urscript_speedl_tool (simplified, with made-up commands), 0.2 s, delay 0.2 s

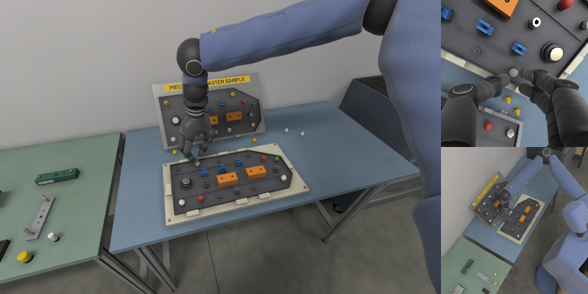R -92 520 514, -7 100 -5, -74 -8 -67, 15, tips 0 -19 176, 15 17 178, -15 19 178. Head -2 43. Camera 595, 0 68 73, 100 0 0

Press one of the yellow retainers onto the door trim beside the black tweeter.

speedl(in_tool([-0.195, 0.049, 0.006, -0.01, -0.01, 0.29]), a=5)
rq_move(230)
set_thumb([0.000, 0.000, 0.000])
set_index([0.000, 0.000, 0.000])
set_middle([0.000, 0.000, 0.000])
set_head([0.00, 0.00])
